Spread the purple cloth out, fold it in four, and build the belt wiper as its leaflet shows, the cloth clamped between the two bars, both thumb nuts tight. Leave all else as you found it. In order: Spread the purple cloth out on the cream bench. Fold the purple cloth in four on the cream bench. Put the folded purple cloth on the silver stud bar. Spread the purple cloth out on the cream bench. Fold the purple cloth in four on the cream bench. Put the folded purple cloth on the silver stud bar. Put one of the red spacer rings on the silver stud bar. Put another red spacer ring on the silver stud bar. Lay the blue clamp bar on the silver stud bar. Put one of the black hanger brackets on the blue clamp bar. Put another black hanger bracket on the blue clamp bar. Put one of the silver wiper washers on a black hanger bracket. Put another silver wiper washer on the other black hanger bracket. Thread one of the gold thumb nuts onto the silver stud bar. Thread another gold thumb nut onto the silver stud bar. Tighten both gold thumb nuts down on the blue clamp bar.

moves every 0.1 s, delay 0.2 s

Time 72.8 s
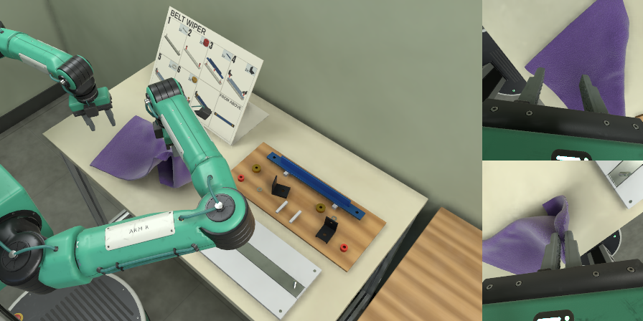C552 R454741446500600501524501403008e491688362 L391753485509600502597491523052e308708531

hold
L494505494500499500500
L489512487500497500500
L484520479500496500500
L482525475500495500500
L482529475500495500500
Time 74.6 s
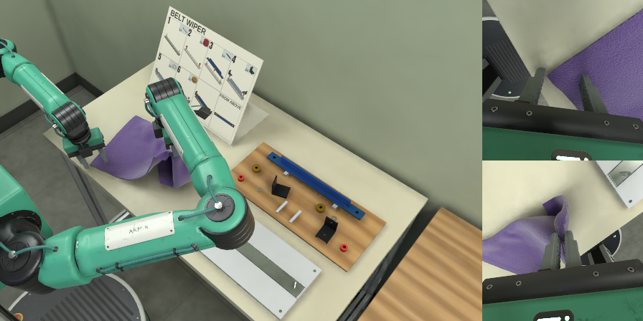C552 R454741446500600501524501403008e491688362 L381782471508600503594491533052e308725530

hold
L501502500500500499488
R499499499 L503502500
L506501501500500499490
L507501502500500499490
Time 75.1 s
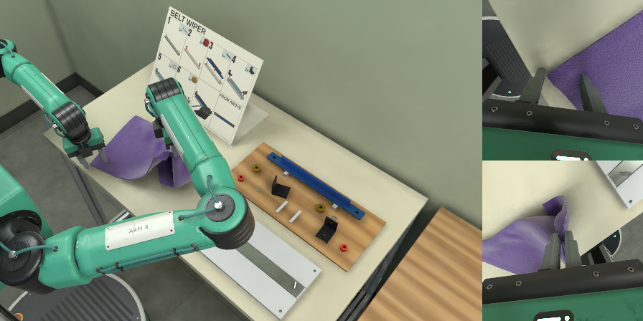C552 R453741446500600501524501403008e491688362 L381782471508600503594492533041e308725530

L507501502500500499490
L506500502500500499490
L505500501500500500490
L504500501500500500490
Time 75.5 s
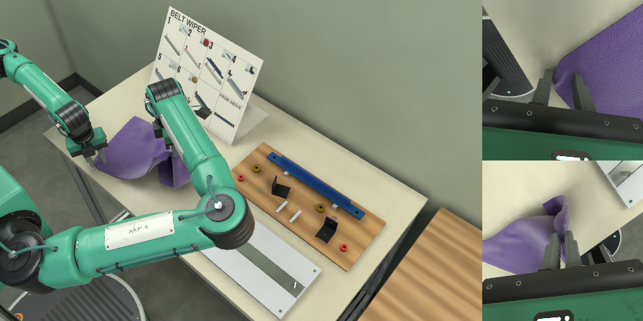C552 R454741447500600501524501403008e491688362 L384782472509600503594491533021e309725530

L503500501500500500494
L501500500500500500494
hold
hold
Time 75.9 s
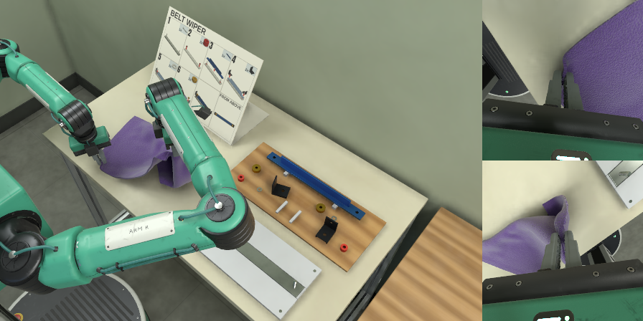C552 R454741446500600501524501403008e491688362 L386782472509600503594491533005e310725529

hold
L499501500500500500490
R500498500 L500496502
R501497502 L501487506500501501500
R503495506 L503474512500503502500
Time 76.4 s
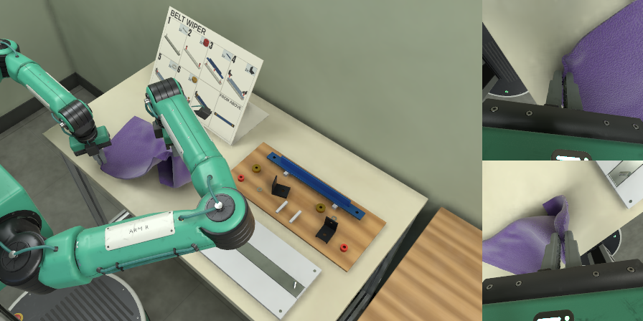C552 R454741447500600501524501403008e491688362 L386781473509600503594491533004e310725530

R505494508 L505460518500505503500e499474503
R507492510 L507452523499505504500e497469504
R508491511 L508448526499506504500e499468502
R509490513 L509448530500507504500
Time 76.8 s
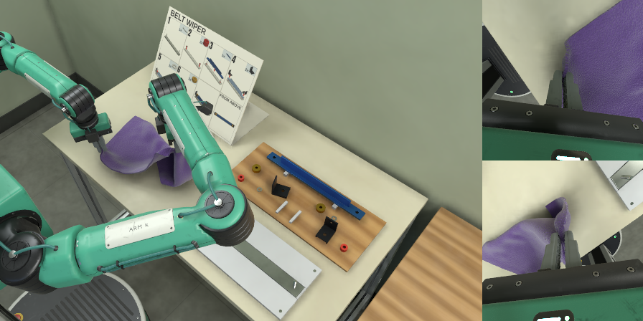C552 R456739450500600500524501403008e490687364 L388767480505600501596494528004e309715531

R511488515 L511450534500508503500
R513487517 L512456538500508503500
R514486519e496493516 L513461543500508502500
R515484520e495491518 L515466547500509501500
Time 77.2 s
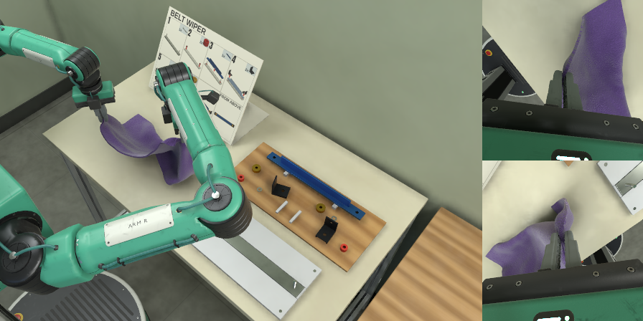C552 R461734456500600501524501403008e489686369 L392746494501600500598499517004e308705531

R516483521 L516469550501509500500
R516483522 L516471550501510500500
R517482523 L516471550501510500500e511478496
R516482522 L516472549501509500500e513475495
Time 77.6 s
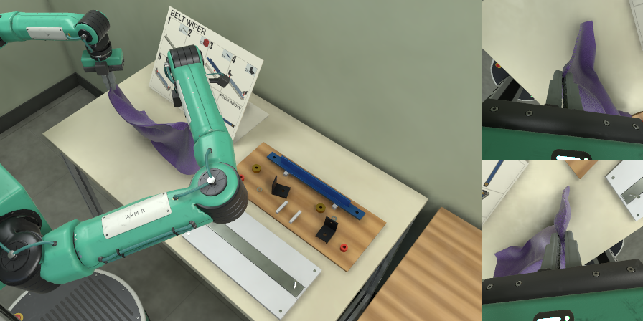C552 R467728466500600500524501403008e486683375 L398733514500600499600500504004e310699530

R515483520 L515473547501509500500
R513486516 L512477539501508500500
R510490512 L509483529501506500500e513484495
R505493507 L505490517e507483495
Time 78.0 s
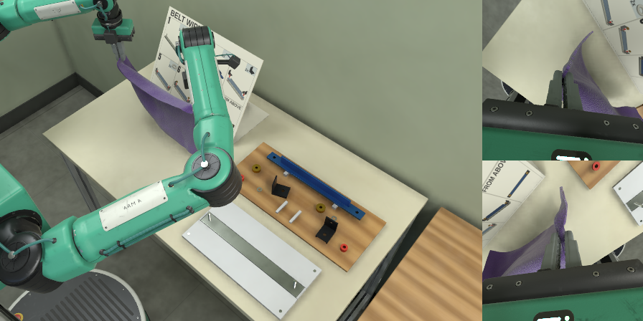C552 R474721475499600501524501403008e483681383 L404721535500600499600500491004e315691529

R502496502 L502494507
hold
hold
hold
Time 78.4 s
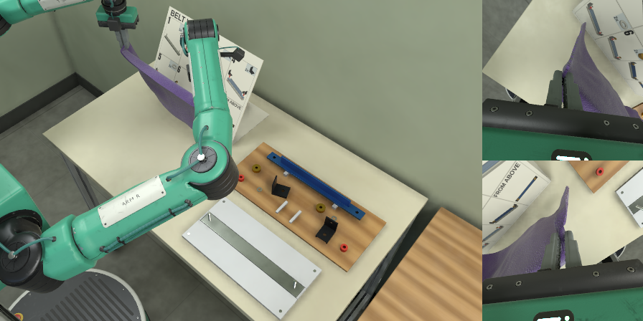C552 R475719477500600501524501403008e482680385 L405719538500600499599500489004e316686528

hold
hold
L499499499501501500500
hold
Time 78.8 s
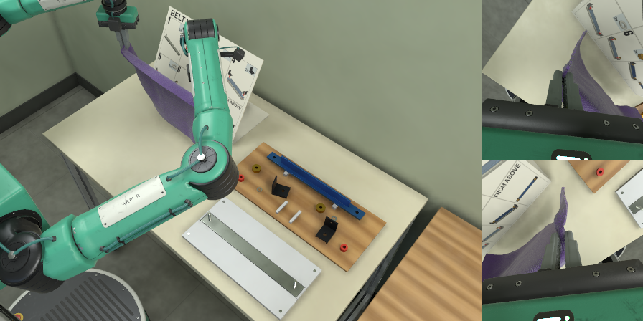C552 R475720477500600501524501403008e482680385 L405720538500600499599500489004e316686528

hold
hold
hold
L499499499500500500500
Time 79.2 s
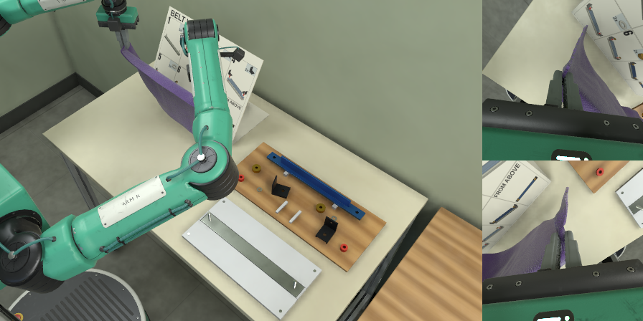C552 R475720477500600501524501403008e482680385 L405720538500600500599500489004e316686528

hold
hold
hold
hold
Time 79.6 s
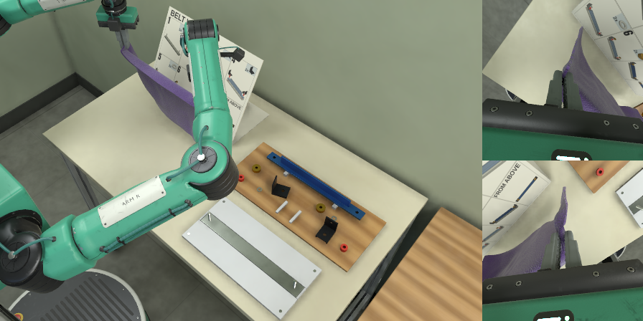C552 R475720477500600501524501403008e482680385 L405720538500600500599500489004e316686528

hold
hold
hold
hold
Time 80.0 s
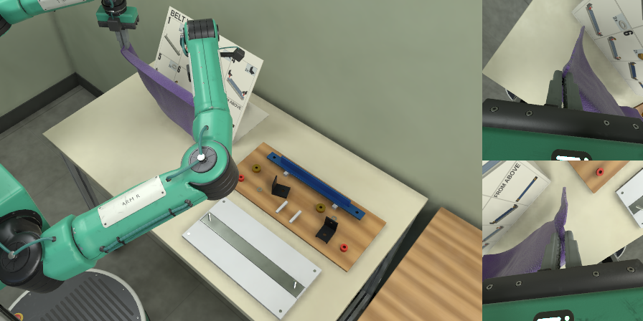C552 R475720477500600501524501403008e482680385 L405720538500600500599500489004e316686528

hold
hold
hold
hold
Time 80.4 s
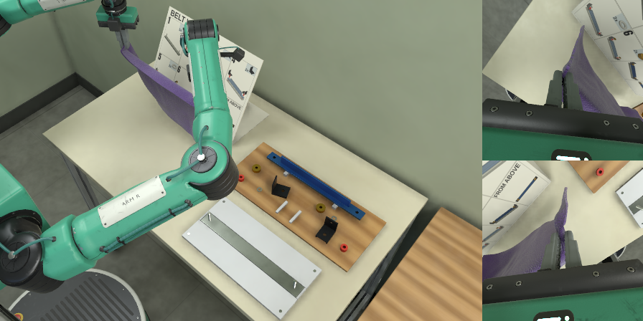C552 R475720477500600501524501403008e482680385 L405720538500600500599500489004e316686528

hold
hold
hold
hold
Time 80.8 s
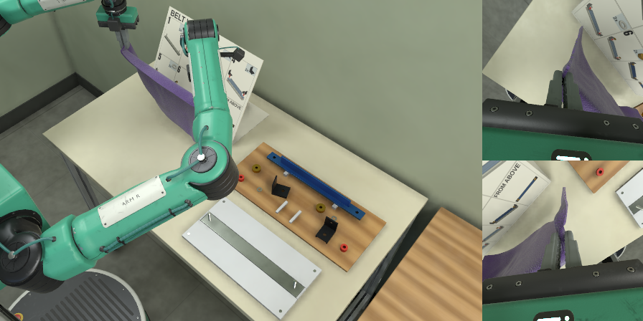C552 R475720477500600501524501403008e482680385 L405720538500600500599500489004e316686528

hold
hold
hold
hold
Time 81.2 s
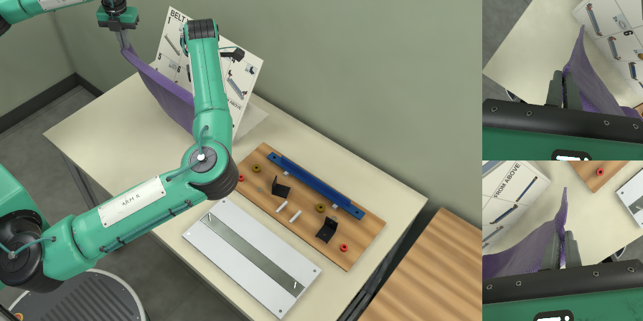C552 R475720477500600501524501403008e482680385 L405720538500600500599500489004e316686528

hold
hold
hold
hold
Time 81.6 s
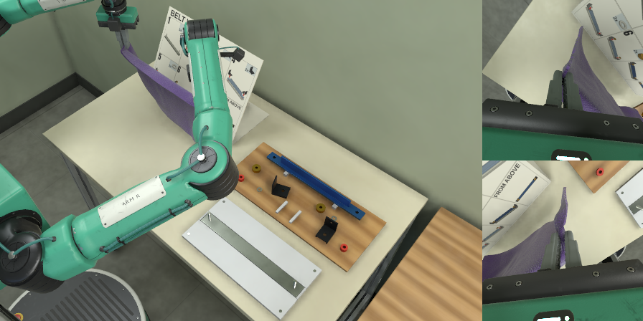C552 R475720477500600501524501403008e482680385 L405720538500600500599500489004e316686528

R498510496 L496510497
R496522493 L493523495
R493536489 L490537492
R491542486e508516491 L488543490
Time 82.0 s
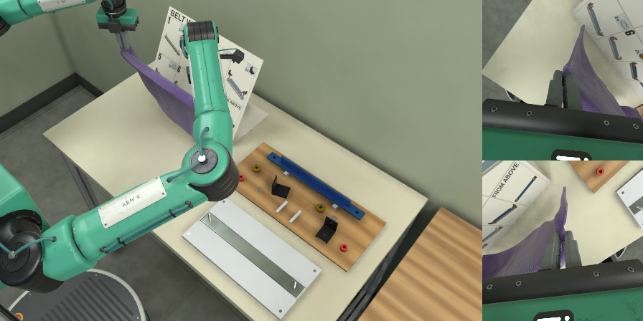C552 R474726475500600501524501403008e483682384 L404726537500600500599500489004e314689528

R487546482 L483545486
R484543478 L479543481
R479541474 L476540476
R475538471 L473539472
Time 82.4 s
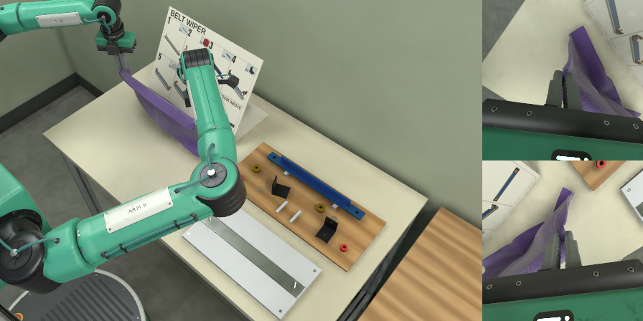C552 R470742469500600501524501403008e487689378 L399742532500600500599500489004e307697531

R473538469 L471539470
R472538468 L470538469
R472538468 L471537469e477514501
R473536469 L472535470
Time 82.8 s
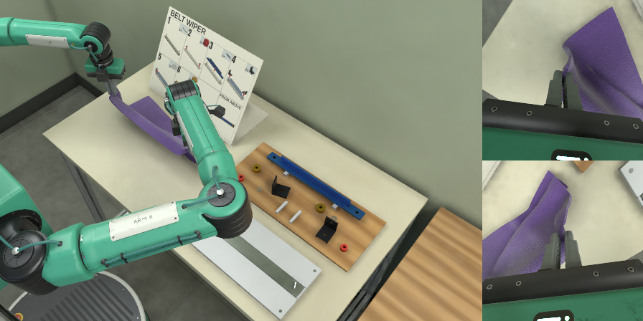C552 R459759457500600501524501403008e490697370 L388759520500600500599500489004e296705531

R474531470 L473531471499500500500
R475526471 L474526472
R477520473 L475520475
R479517475 L477516476
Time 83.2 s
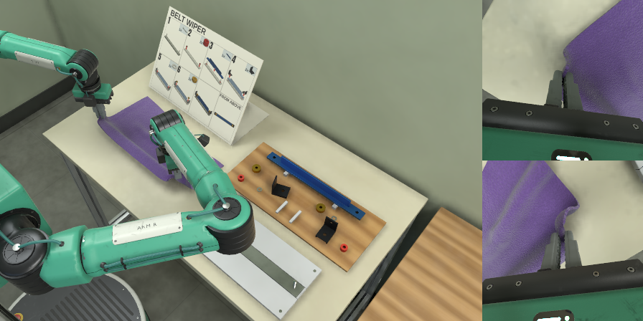C552 R449772445500600501524501403007e492702365 L378772508500600500599500489004e288710531

R481514478500500500500 L479513478500501500500
R484510481e500504495 L482510482
R490506488e500500498 L489506489e497500499
hold
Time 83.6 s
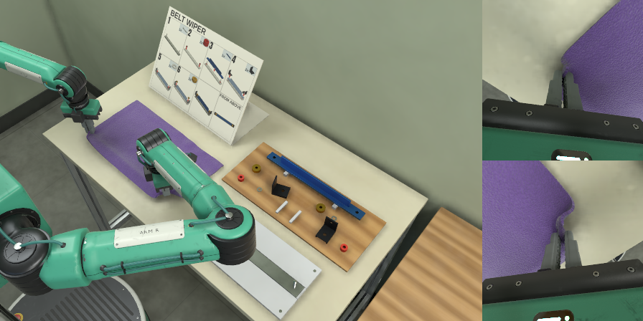C552 R441778436500600501524501403008e493705362 L370778499501600500599499489004e283714530

hold
R500500498
hold
hold
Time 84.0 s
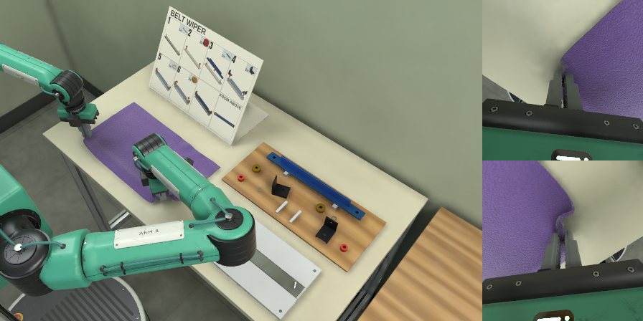C552 R440779435500600501523501403008e493705362 L369779498500600499599500489004e283712530

R501499495500500500519 L495499501501500500523
R503499491500500500540 L491499501501500500540
R503499489 L489499501500500500533
R502497490 L490497501
R501489493 L493488501
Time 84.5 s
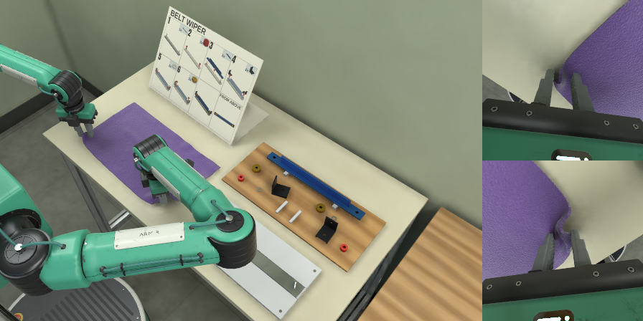C552 R441779433500600501523501403045e493705359 L366779499501600500599499489046e279712529

R500479497500501500500 L497478500501499500500
R499472499500507500500 L500472498500493500500
R498472500501515500500 L501472497500485499500
R496480500503527500500 L501480495500472497500
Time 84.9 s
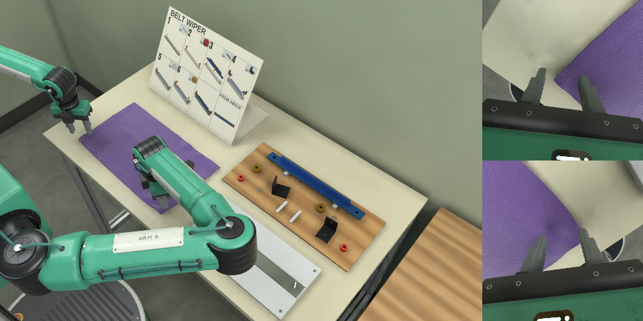C552 R441772431500600501520501402047e493702356 L364772499501600500600499492048e277710529

R494489500504538500500e500494498 L502489494501462496500
R493494501505544500500e499495502 L502494493501456496500e501497500
R494495501504545499500e499497506 L502494494502455495500e504496502
R495495500504539499500e498498508 L501495495502461496500e504497500
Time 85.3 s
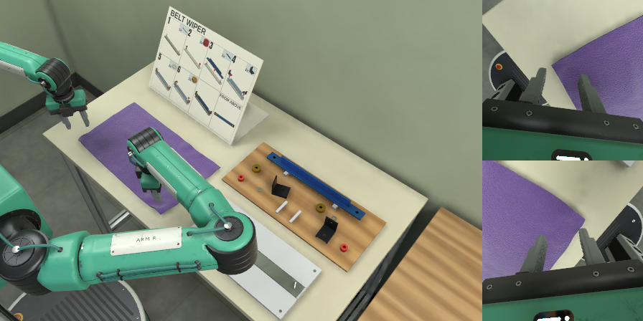C552 R439766431501600505479505402047e493699355 L365766497504600502594495532048e277708529

R496496500503529499500e500497505 L500496496502472497500
R497498500502516499500 L500498497501484499500
R499499499
hold
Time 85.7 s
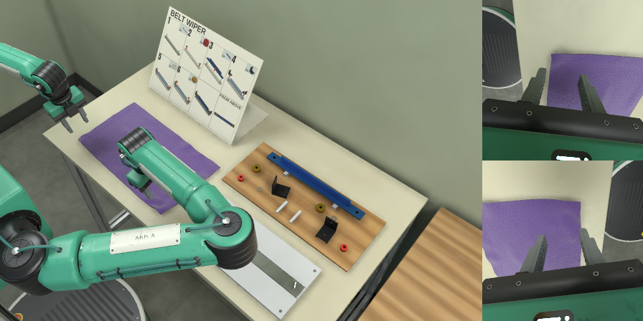C552 R438765432507599508434511425047e493698358 L366765496507599508566490574048e278707529

hold
hold
hold
R500508497 L501508499
R502517494499500500500 L502517499
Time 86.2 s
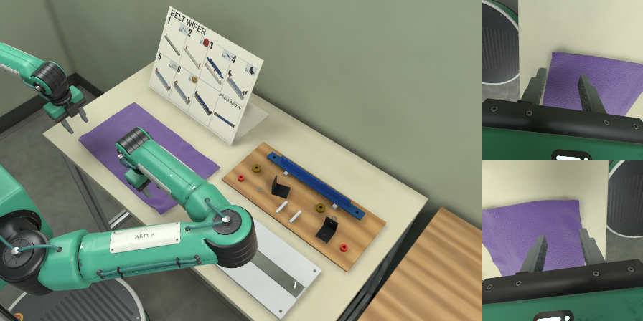C552 R438765432507599508434511425047e493698358 L366765495507600507566490575048e278707529

R503525491 L503525499
R504527491 L504527499
R503525492 L503525499
R502520495 L502519499500501499500
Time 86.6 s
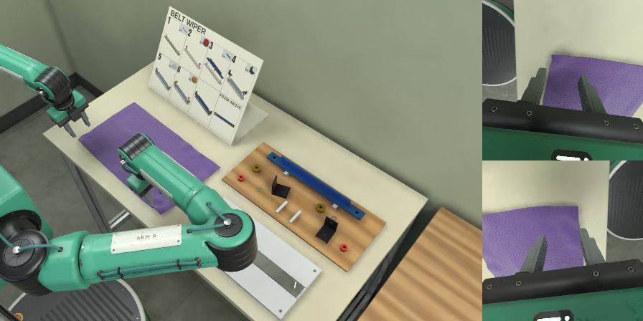C552 R439772430507599507434510425047e493703356 L367773496506600507566490575048e280711529

R500516497500500500500 L501515498
R499513498 L499513499
R499507499 L499508499
R499502500
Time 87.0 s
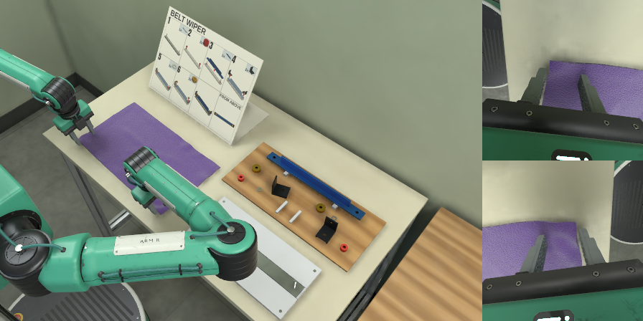C552 R440781428507600507434510425047e493707355 L368781495507599507566490574048e281715529

hold
hold
R501502502500500500489 L501502501501500500490
R503502503500500500478 L503502503501500500490
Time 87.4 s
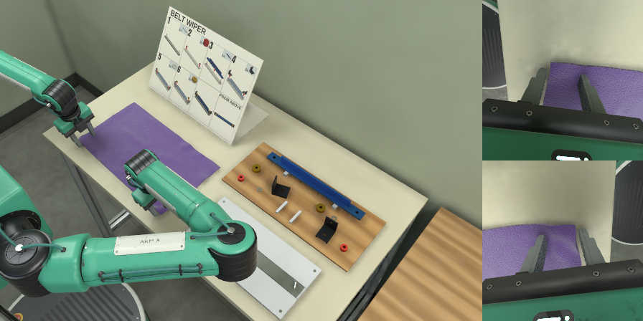C552 R440782428507600507434509425047e493708355 L368781495507600507566490574047e281715529

R504502505 L505502505500500499490
R505501505501500500490 L505501505500499499490
R504501505501500500490e500498501 L504501505501499499490
R503501504500500500491e500498503 L504500504501500500490
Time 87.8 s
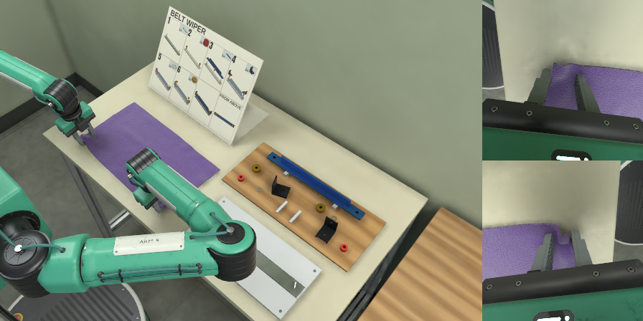C552 R441782429506600507434509425017e493708356 L369782497507600507566491574029e282715529

R503500503500500500492e500498502 L503500503500500500490
R502501502 L503500503500500500491
R502501501 L501500502500500500491
L500501500500500500494
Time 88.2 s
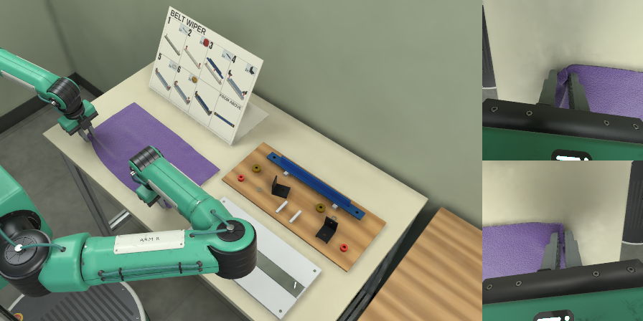C552 R442782431506600507434510425008e493707356 L371781498507599507566490574010e283715530

L500501500500500500495
hold
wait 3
R503492503498500501500 L502492502499500501500
R506482506497500503500 L505482506497500503500
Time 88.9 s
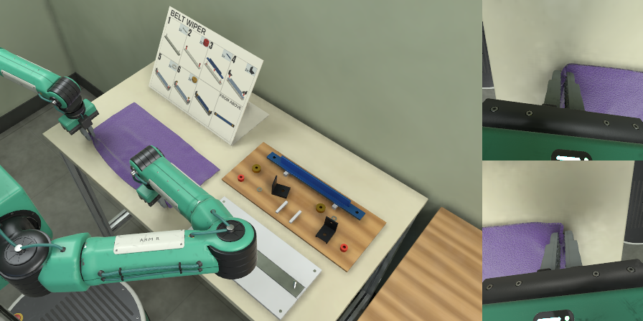C552 R442782431506600507434510425008e493707356 L371781499507599507566490574007e283715530

R510472511495500505500 L510472511495500505500
R513468513493500506500 L513468513494500506500e516483503
R516470517492500507500 L517469516493500507500
R518475520491500508500 L520474518491500509500
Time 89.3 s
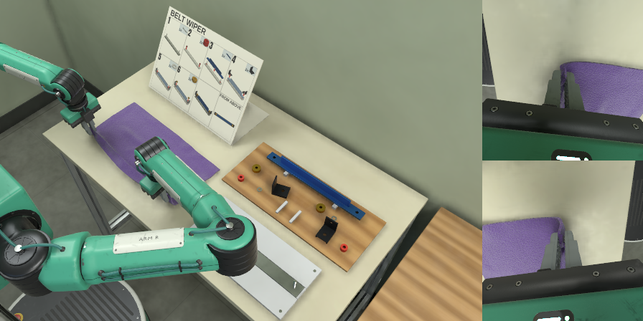C552 R445774435501600502434502425008e493702358 L374773502502600502567497575007e286710530

R522481524489500509500e497493525 L525481521489500510500
R524487526488500510500e495497533 L527488524489500511500
R525497527488500510500e494503535 L527497526489500511500
R524506526489500510500e493511536 L525505525490500511500
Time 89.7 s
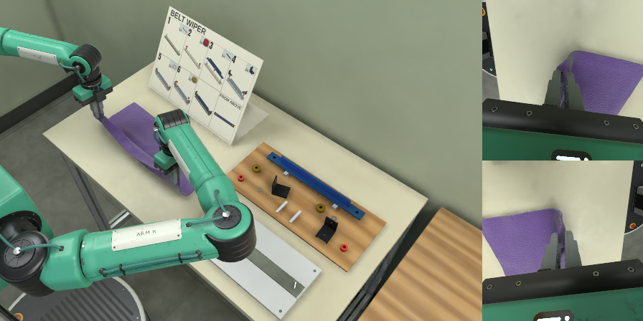C552 R454764444489599487435483426007e491700367 L383764510490599488566516574007e299707531

R520509522491500508500e492511534 L521508521492500509500
R514508516494500506500 L515507515494500506500
R507504507497500502500 L506505507497500503500
hold
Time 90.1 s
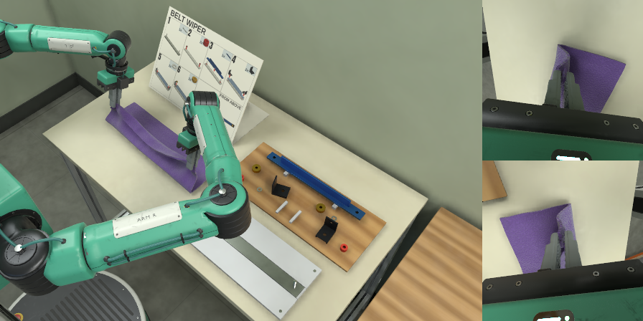C552 R463767455476593473439464430007e488703379 L392766521477594474562535570007e314710530

L499499498500500500500
hold
hold
hold
